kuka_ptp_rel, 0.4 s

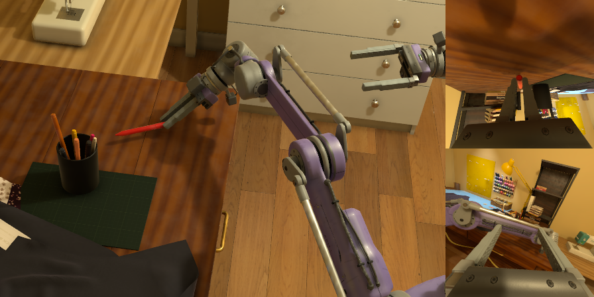R joints 33 -16 104 90 95 72, 357 -136 306, 47 88 -7, 87 -45 20, 80. L joints -18 60 89 -53 87 99, 702 129 42, 23 74 -63, -96 26 -4, 11. Torso joints 290. Camera -402 918 1225, 55 -49 -68, -62 -78 6

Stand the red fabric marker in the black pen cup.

R: PTP_REL {A1 -0.07, A2 0.10, A3 0.04, A4 -0.02, A5 -0.07, A6 0.03}
L: PTP_REL {A1 0.81, A2 -13.18, A3 -3.88, A4 0.04, A5 -9.42, A6 18.61}
L: GRIP(5.2)
